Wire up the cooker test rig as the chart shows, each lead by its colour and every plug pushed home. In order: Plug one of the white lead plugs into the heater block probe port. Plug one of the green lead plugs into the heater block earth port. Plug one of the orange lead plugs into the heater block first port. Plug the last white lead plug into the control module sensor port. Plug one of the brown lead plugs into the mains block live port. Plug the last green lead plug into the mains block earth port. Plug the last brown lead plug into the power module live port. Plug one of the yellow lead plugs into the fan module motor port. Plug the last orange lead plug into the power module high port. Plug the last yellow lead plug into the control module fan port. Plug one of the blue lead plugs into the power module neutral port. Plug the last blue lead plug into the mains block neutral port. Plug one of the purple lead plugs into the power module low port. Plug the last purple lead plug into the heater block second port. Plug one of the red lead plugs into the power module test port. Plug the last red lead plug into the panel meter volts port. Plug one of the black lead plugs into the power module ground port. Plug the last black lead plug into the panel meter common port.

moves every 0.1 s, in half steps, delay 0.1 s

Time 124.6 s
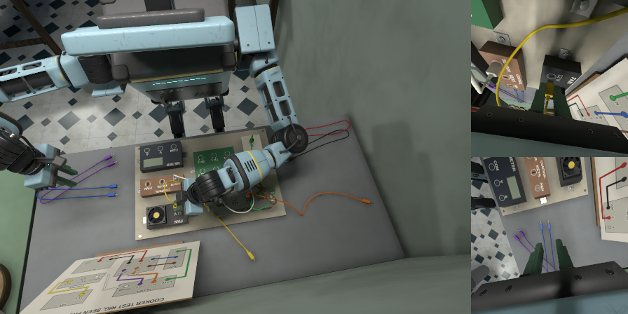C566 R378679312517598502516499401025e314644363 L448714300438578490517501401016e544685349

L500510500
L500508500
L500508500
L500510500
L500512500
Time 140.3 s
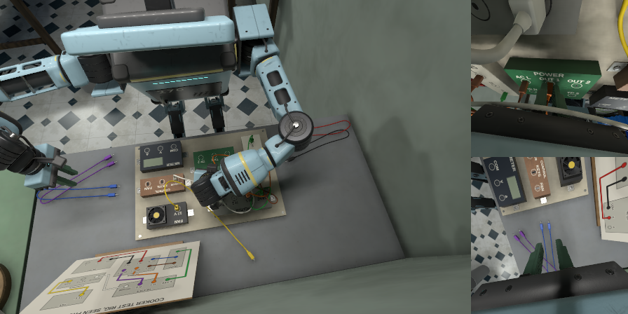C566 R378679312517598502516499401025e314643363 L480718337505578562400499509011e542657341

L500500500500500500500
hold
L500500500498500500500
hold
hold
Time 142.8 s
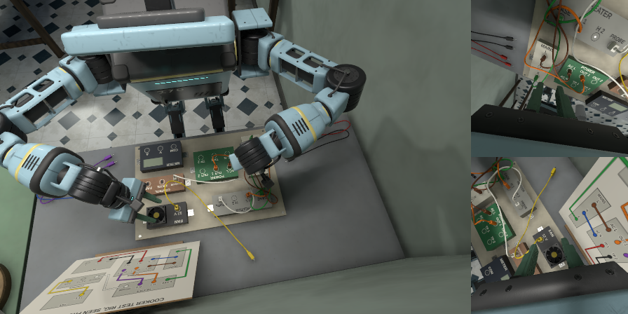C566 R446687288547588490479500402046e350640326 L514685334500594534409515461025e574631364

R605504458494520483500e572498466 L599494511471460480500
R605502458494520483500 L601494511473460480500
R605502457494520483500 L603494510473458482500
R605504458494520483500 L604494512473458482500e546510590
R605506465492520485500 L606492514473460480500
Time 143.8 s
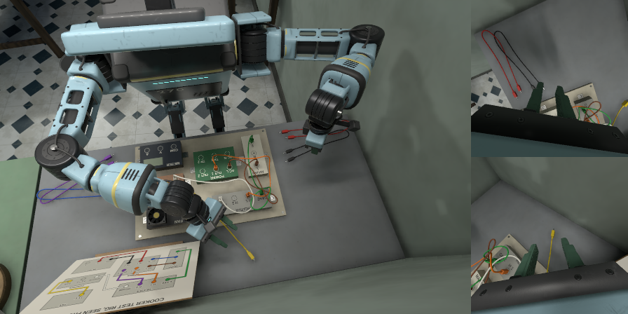C566 R500697271561570462447501415046e394649315 L568681341522597493461502408025e596641409

R563576454491516490500e577556511 L536498504495490495500
R554580458491514490500e573560513
R539580466492512492500e558562517 L500500500500500498500
R525580476492510494500e545562518
R513562487
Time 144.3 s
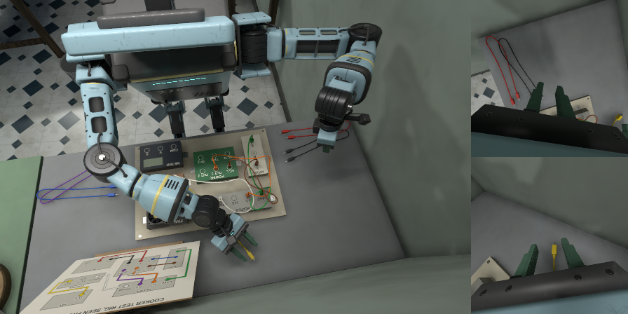C566 R513718262561562451437500422046e411665319 L573681342525596491465500406025e597642412

R503546495
R497524495
hold
hold
R500500500500500500479
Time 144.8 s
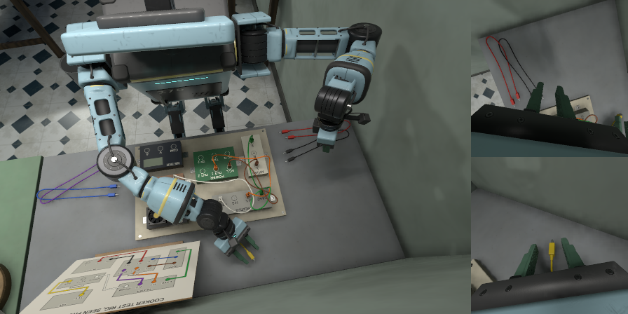C566 R514724261561561450437500423046e413669320 L573681342525596491465500406025e597642412

R500504500500502500500
R500508498500504500500
R500510498500506500500
R499510496500508500500
R501512498500506500500
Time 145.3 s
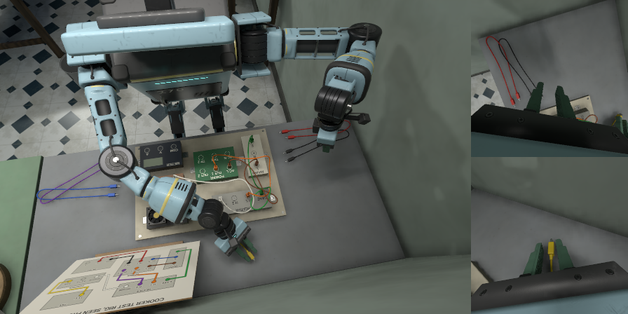C566 R514726261559562448433500425025e414671321 L573681342525597491465500406025e597642412

R501512498500504500500
R500512500500504500500
R500512500
R500510500
R500508500
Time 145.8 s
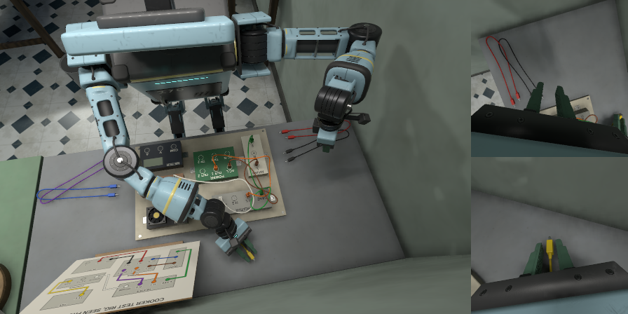C566 R514729260557562446431500427025e415673322 L573681342525596491465500406025e597642412

R500510500
R500512500
R500500500
hold
hold
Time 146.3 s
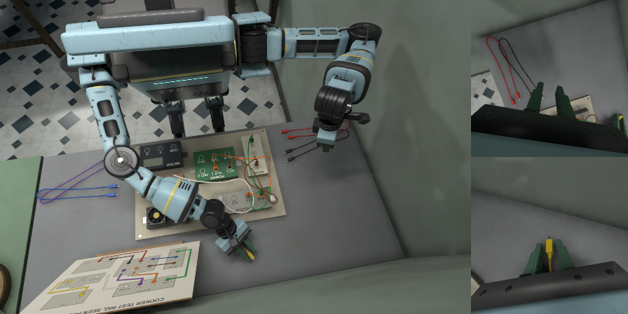C566 R514730260558561446431500427025e415674322 L573681342525597491465500406025e597642412

hold
hold
hold
R500500500500500500475
hold
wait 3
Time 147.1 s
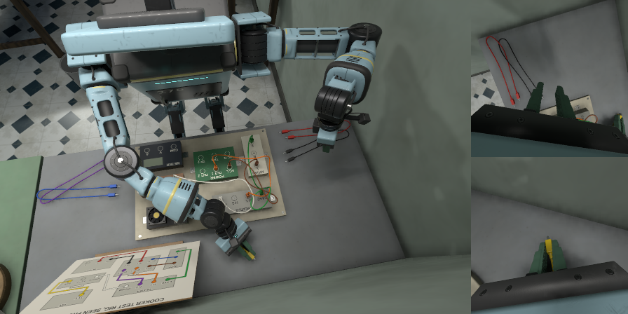C566 R514730260557561446432500427011e415674322 L573681342525596491465500406025e597642412

hold
hold
hold
R500490500
R500474500
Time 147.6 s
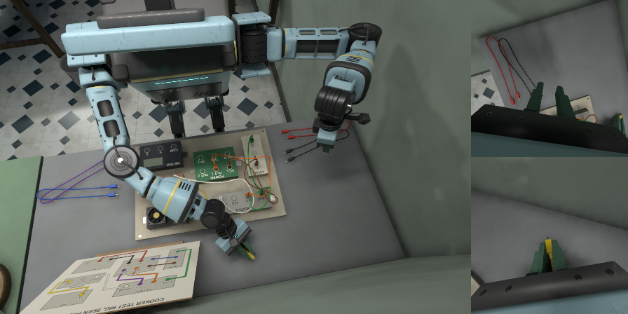C566 R514729260557562446432500427011e415673322 L573681342525597491465500406025e597642412

R500456500
R500446498
R500454500
R500476500
hold
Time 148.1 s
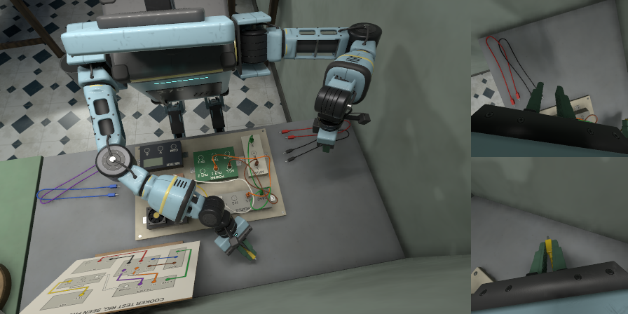C566 R514719260557562446432500427011e413667320 L573681342525596491465500406025e597642412

hold
hold
R484478510507502504500
R464452521516506508500
R449432529524508513500e457432482
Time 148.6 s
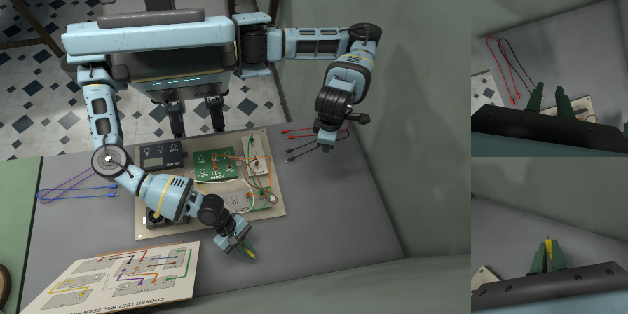C566 R510714262554566448430502429011e409663318 L573681342525597491465500406025e597642412

R443428536530510515500
R434428542533512519500
R427436546536512520500
R419448550538514520500
R413462556540514519500
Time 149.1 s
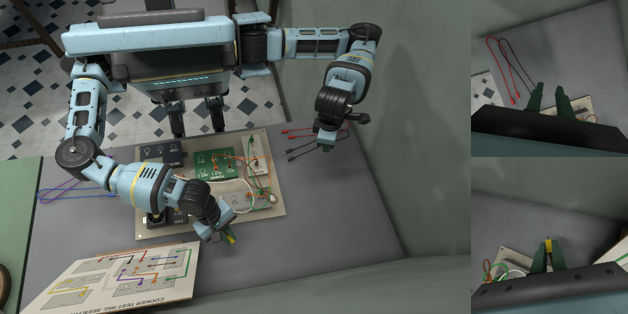C566 R492696274538586466422510439011e397647315 L573681342525597491465500406025e597642412

R406478562540514521500
R402490562542514523500
R402500564542514523500
R402502564542514523500
R402500564542514523500e450490506
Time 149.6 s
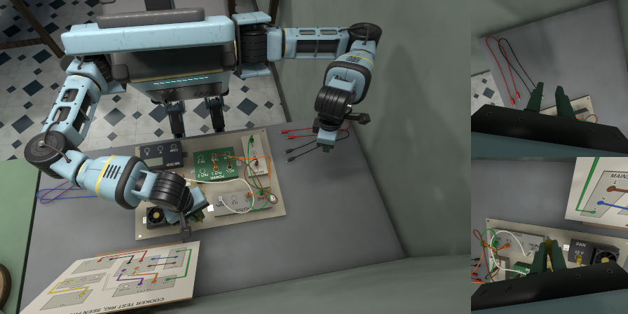C566 R467694290517598496412514454011e383643316 L573681342525597491465500406025e597642412

R402500564542514523500
R402498564542514523500
R403500566542514523500
R402498564540514521500
R404498564538514520500
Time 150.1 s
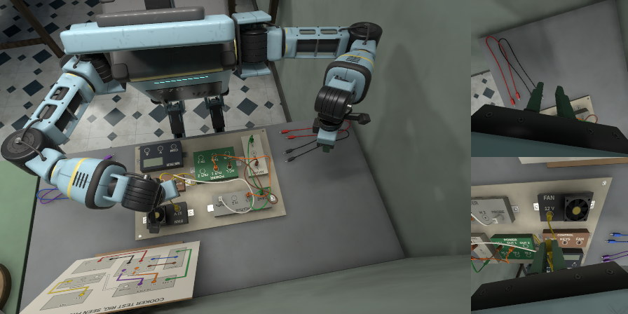C566 R441693307500595531405510470011e369643318 L573681342525597491465500406025e597642412

R404500564536512520500
R408508563535512518500
R420530554533512517500
R438554542528510516500
R465572525519506510500
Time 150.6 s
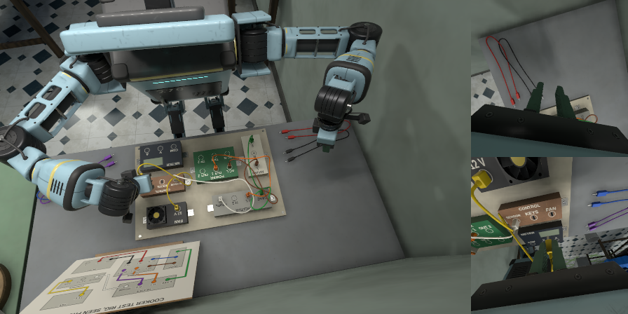C566 R419699322491581558402501482011e354650323 L572681342525597491465500406025e597642412

R488576509507502504500e498532500
R498562500
R502542500
R500522500
hold
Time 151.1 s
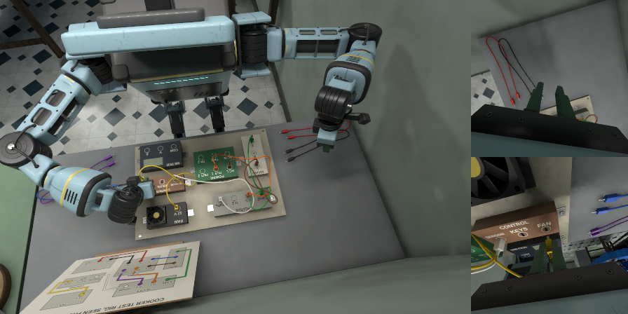C566 R418713323490579561401500483011e355656323 L573681342525597491465500406025e597642412

hold
hold
hold
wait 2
R501502498
R503506497
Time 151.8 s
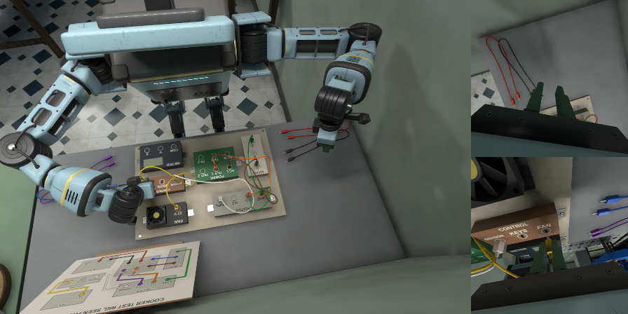C566 R418714323490579561401500483011e355656323 L573681342525596491465500406025e597642412

R503508497
R501508498
R501508498
R501510498
R500510500
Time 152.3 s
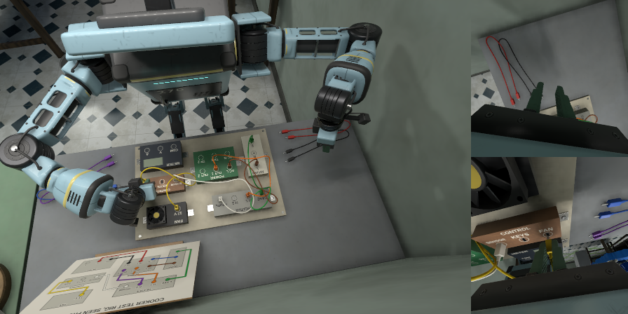C566 R418716322490579561401500483011e356657322 L573681342525596491465500406025e597642412

R500510500
R500510500
R500510500
R500512500
R500514500
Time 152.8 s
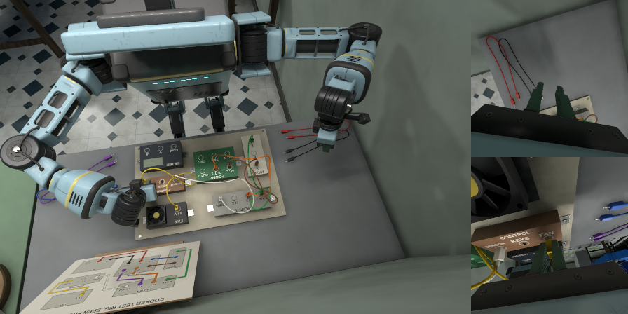C566 R418718322490579561401500483011e356658322 L573681342525596491465500406025e597642412

R500516500
R500518500
R500520500
R500518500
R500522500
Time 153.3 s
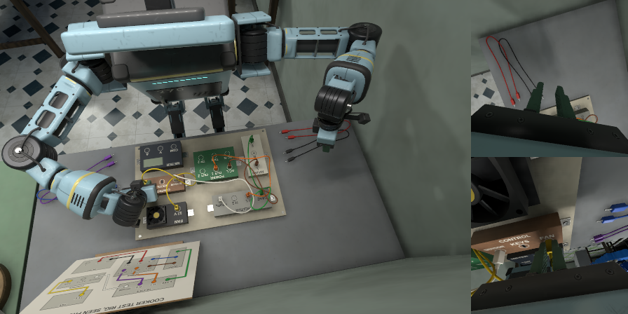C566 R418719322490578561401500483011e357659322 L573681342525596491465500406025e597642412

R500500498500500500500
R500500500
hold
hold
hold
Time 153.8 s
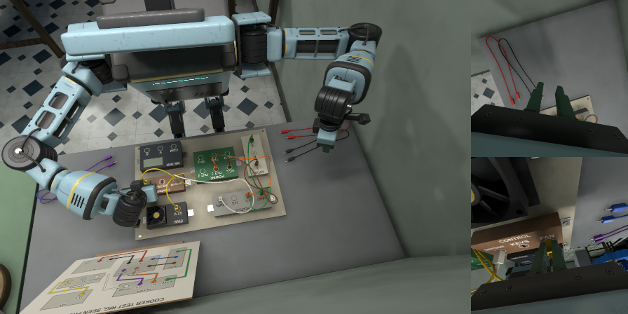C566 R418719322490578561401500483011e357659322 L573681342525597491465500406025e597642412

hold
R500502500500500500514
hold
hold
hold
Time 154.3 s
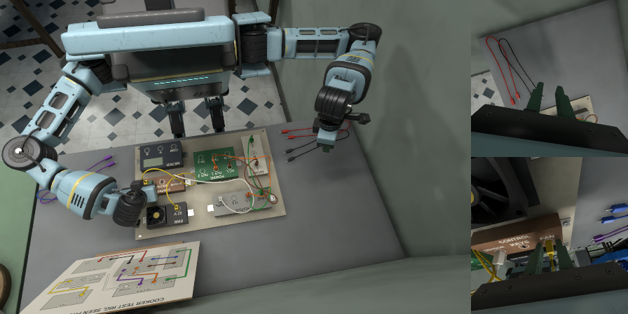C566 R418719322490578561401500483025e357659322 L573681342525596491465500406025e597642412

R500498500
R502488491
R504474481
R508452463
R510432446
R509422442e526454490
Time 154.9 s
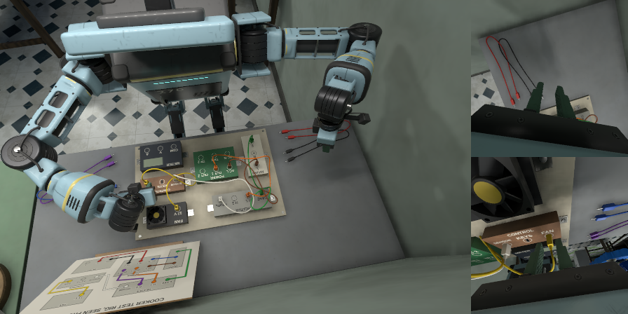C566 R420709314490578561401500483025e360655321 L573681342525596491465500406025e597642412

R508424449e534436488
R507430459e531430493
R506440474e522440499
R503460487e511464502
Re504484501
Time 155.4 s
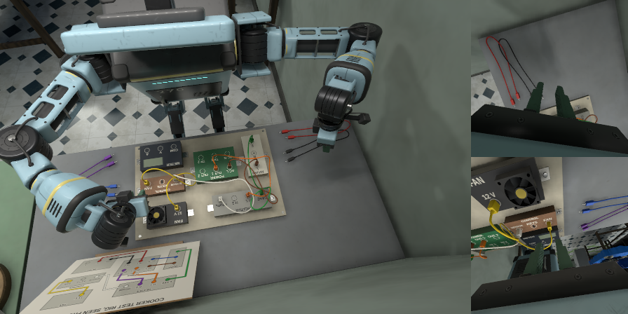C566 R421692305490578561401500483025e366640319 L573681342525596491465500406025e597642412

hold
hold
hold
R500500500 B493499500
B479498500
B464496501
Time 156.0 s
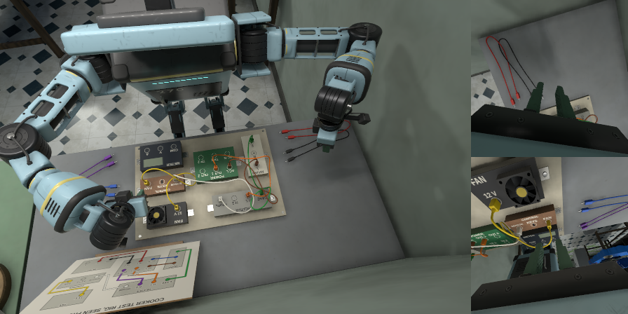C566 R421693306489578562401500483025e366640322 L572681343525597492465501406025e596642416

B453494501
B448493501
B452494501
B463496501
B478498500
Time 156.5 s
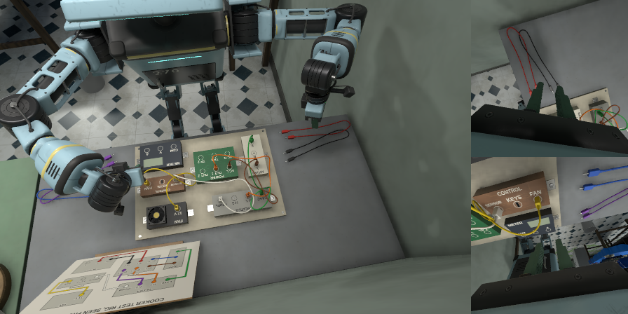C566 R414692331489579561401500483025e359640346 L565680368525596491466500406025e589642440

R502504493500502500500
hold
R501502494500500500500
hold
hold
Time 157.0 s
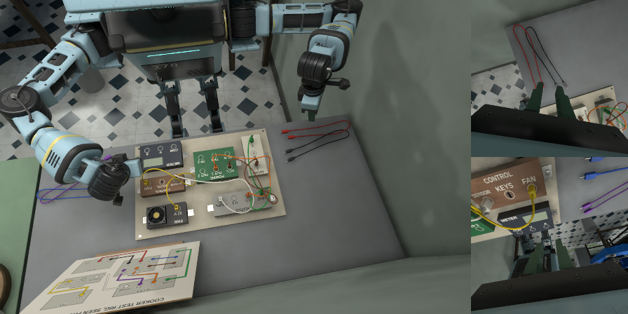C566 R413692333490579561401500483025e358640347 L565681370525597491466500406025e588642441

hold
hold
hold
hold
hold
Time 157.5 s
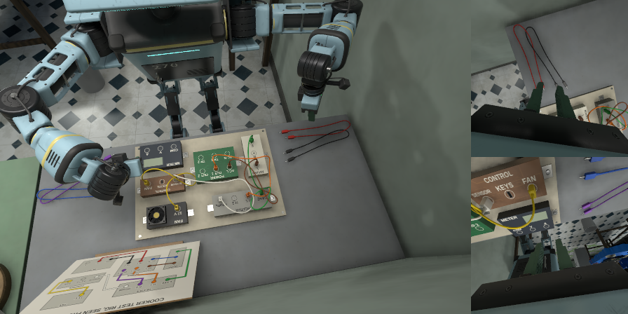C566 R413692334490579561401500483025e358640348 L565681371525597491466500406025e588642441

R482502494491490488521
R464506488482480476500
R451506485476472469500
R451508485473468463500
R455510482472466461500
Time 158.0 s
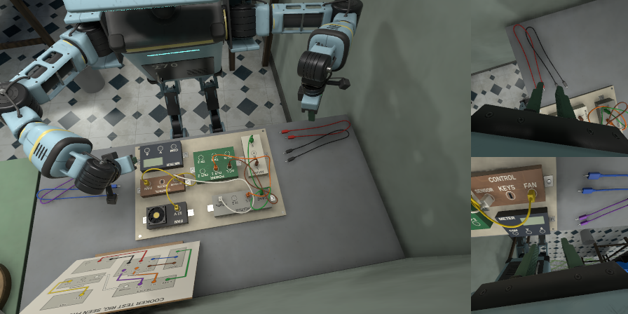C566 R406693331496588548407514467046e344640353 L564681371525597491466500406025e588642441

R457512484472466461500
R459512485472466461500
R462514486472466459500
R466516488470466460500
R468520487470468462500
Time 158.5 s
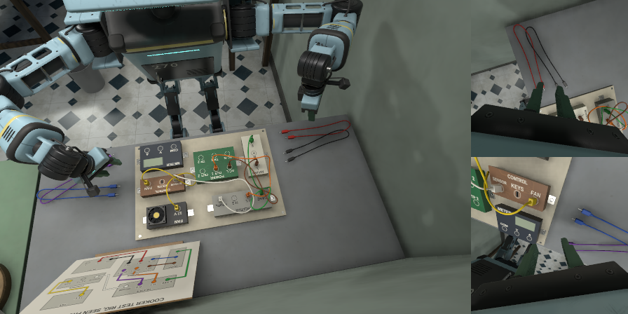C566 R395697327519595526432532434046e325646366 L564681371525597491466500406025e588642441

R471522489472468461500
R473524490472466459500
R475528491472466459500
R475530491470466462500
R477532491470466462500
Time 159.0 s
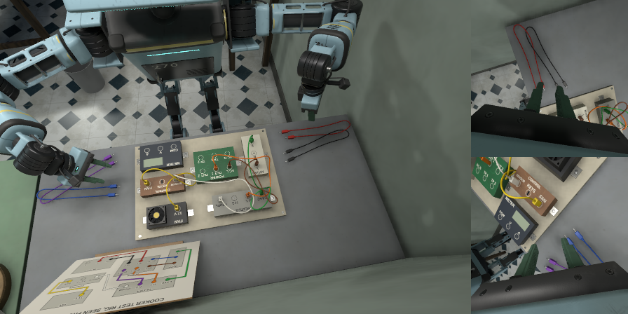C566 R387703324547587512468529410046e313653380 L564681371525597491466500406025e588642441

R480536494472466461500
R483540496472466459500
R485544495472466461500
R487548497473470465500
R491550498479476472500e505522497
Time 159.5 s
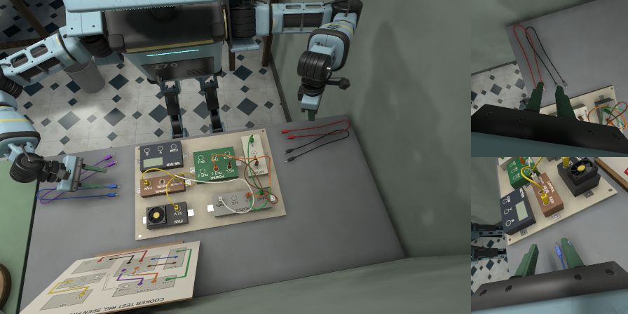C566 R382714323572568510505509401046e310660385 L564681371525597491466500406025e588642441

R496550501488486484500e509518487
R498544500495494495500
R500528502
R500508500
hold
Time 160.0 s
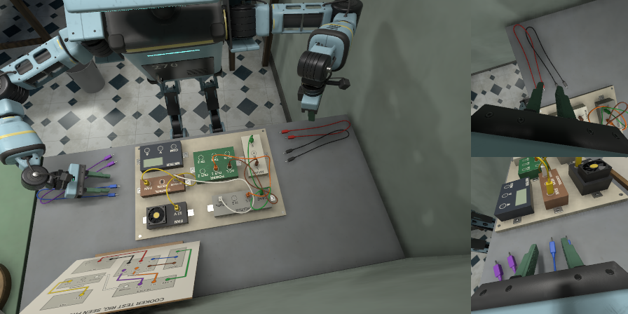C566 R382724323578561512515500401046e311664384 L564681371525597491466500406025e588642441

hold
R502500500500502500479
R504504499
R504508499500504500500
R504508499500506500500
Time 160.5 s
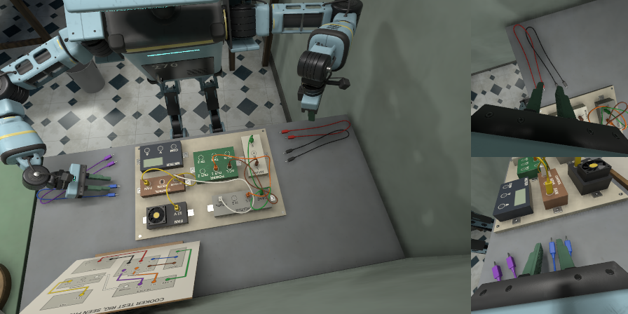C566 R382725322578561510513500401025e311664384 L565681371525596491466500406025e588642441

R504508499500506500500
R504510499500506500500
R504510499500506500500
R502510500
R500510500500502500500
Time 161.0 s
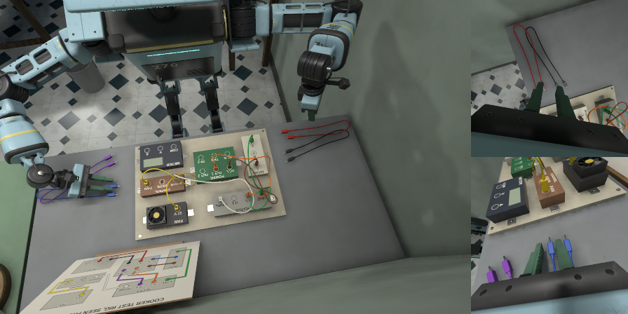C566 R383727322579561506508500400025e311664384 L564681371525597491466500406025e588642441

R500510500
R500508500
R500508500
R500510500
R500510500
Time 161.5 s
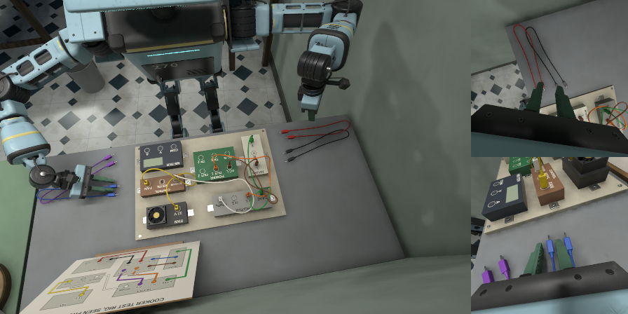C566 R383730322579561506508500400025e311665384 L564681371525597491466500406025e588642441

R500500500
hold
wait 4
R500500498500500500475
hold
hold
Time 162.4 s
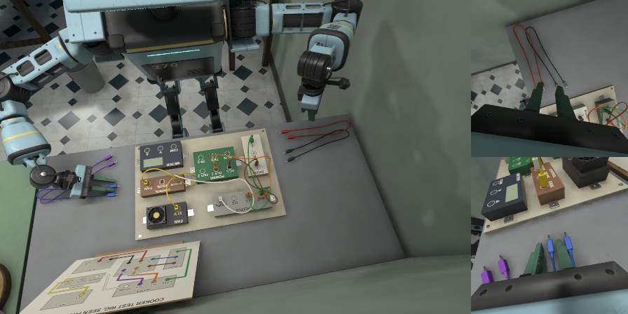C566 R383730322579561506508500400017e311665384 L565681371525597491466500406025e588642441

hold
hold
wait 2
R500490500
R500472500
R500454500
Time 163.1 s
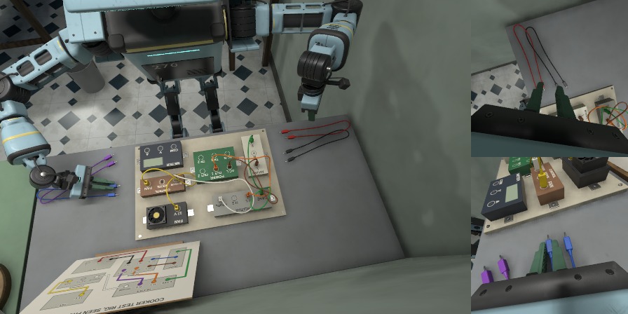C566 R383728322579561506508500400011e311664385 L564681371525597491466500406025e588642441

R500444502
R500456500
R500480500
hold
hold
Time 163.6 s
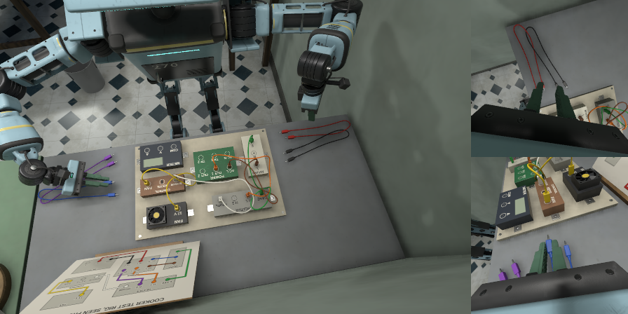C566 R383719322579562506508500400011e309662386 L565681371525596491466500406025e588642441

R516472506488490501500
R532444513476476504500
R546428520466466506500
R557426525460460505500
R569436531456456506500
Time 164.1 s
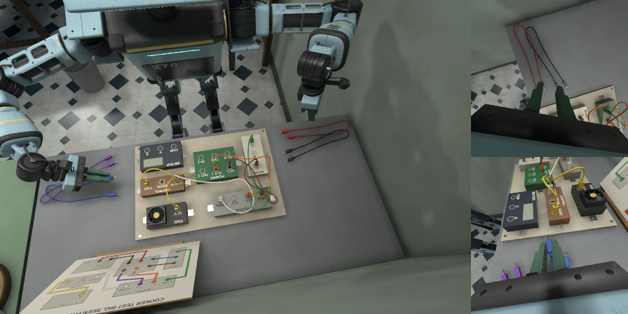C566 R390707325575565508526482405011e309658386 L565681371525596491466500406025e588642441

R578452533454454507500e514484474
R585470535452452505500
R585484535452452505500
R582496534454454507500
R582498532454454507500
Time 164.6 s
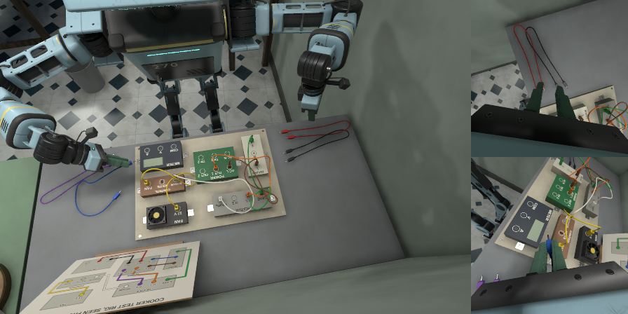C566 R412698335567574509563450441011e315657377 L565681371525596491466500406025e588642441

R581500530454454505500
R581502528454454505500e549494447
R582502524452454507500
R581500522452454507500
R583500519454454505500
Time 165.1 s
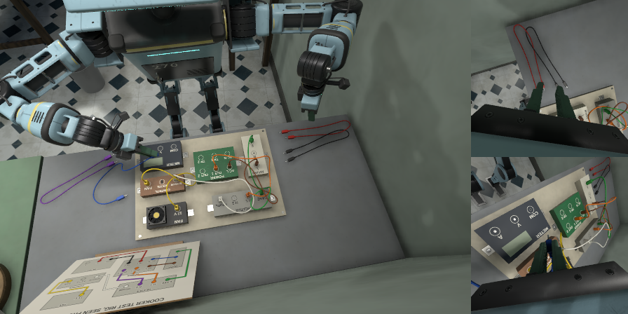C566 R434698342560580502580440498011e329656363 L564681371525596491466500406025e588642441

R585500519454454505500
R588500516452454507500e584488447
R590500516452454507500e587482450
R592500515454454507500
R594498517454454505500
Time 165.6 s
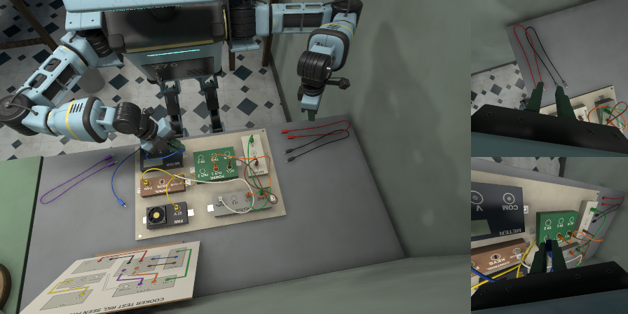C566 R457698347556583492571457556011e352654349 L565681371525596491466500406025e588642441

R599498518452456505500
R603500517454456505500
R605504518456458506500
R599512518460462505500e607486493
R567538513476476502500
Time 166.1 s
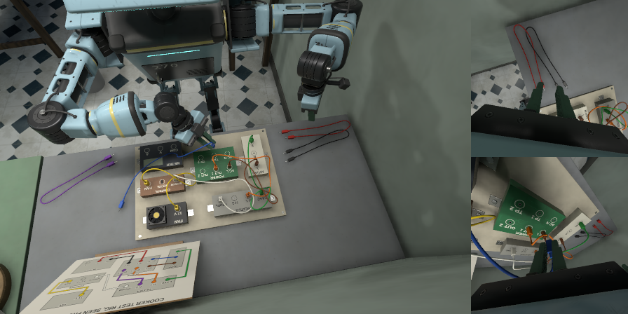C566 R484699352557580480542492591011e381650344 L565681371525596491466500406025e588642441

R532560507492490500500
R509560502
R500544500
R498524500
hold
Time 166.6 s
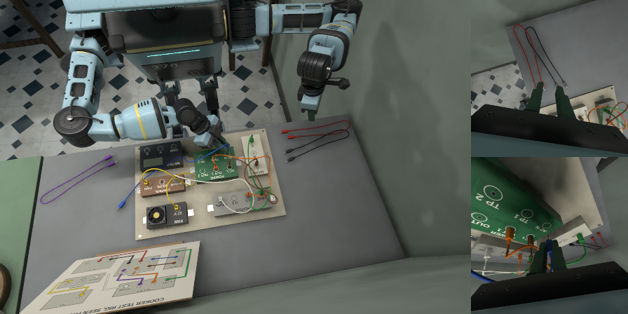C566 R491711353558579479535499594011e385658344 L564681371525596491466500406025e588642441

hold
hold
R500500498
R500500498498500500500
R500502500
R499506502
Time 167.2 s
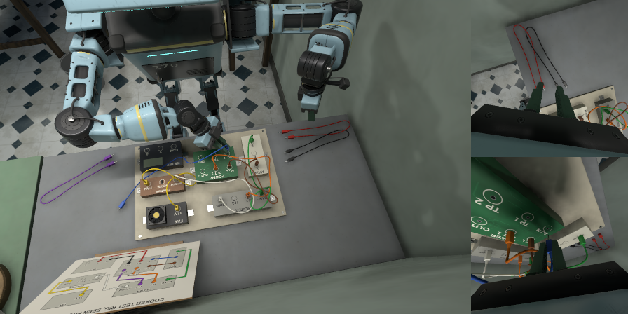C566 R491712353558579479535500594011e385658344 L565681371525596491466500406025e588642441

R499510502500502502500
R498512500
R498510500
R498510500498500500500
R500510500
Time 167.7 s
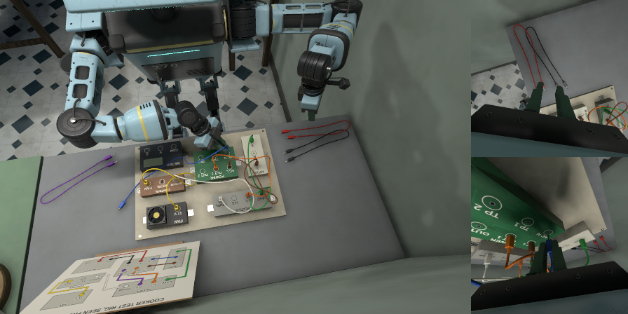C566 R491714353557579478536501593011e386659344 L565681371525597491466500406025e588642441

R500510502
R500508500
R500510500
R500512498
R500512498
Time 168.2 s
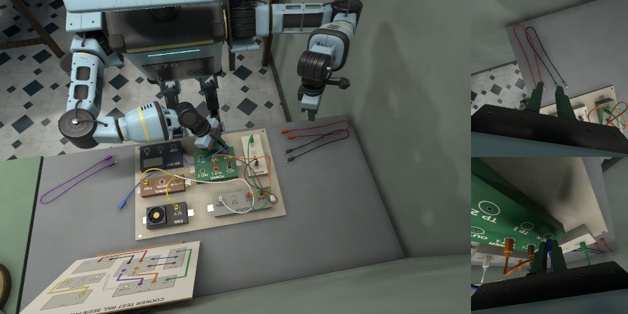C566 R491716353557579477535501594011e386661344 L564681371525596491466500406025e588642441

R500514498
R500514498
R500516498
R500518498
R500522498
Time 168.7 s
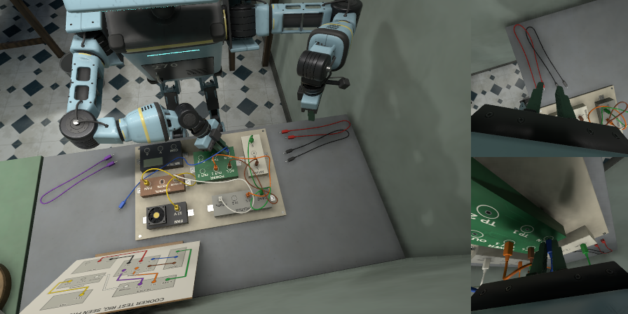C566 R491718353558578477535501594011e386662344 L564681371525596491466500406025e588642441

R500524498
R500524498
R500500498500500502500
hold
hold
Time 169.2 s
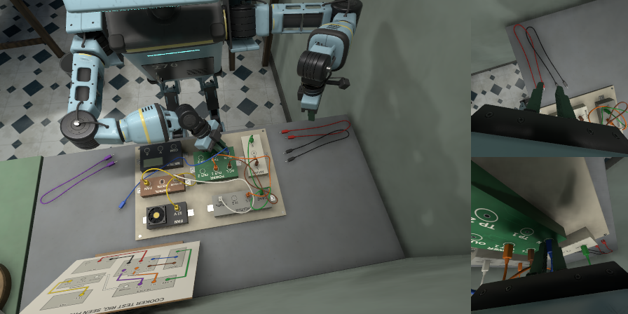C566 R491719353557579478535501594011e386662344 L565681371525597491466500406025e588642441

hold
hold
hold
R500502498500500502514
hold
hold
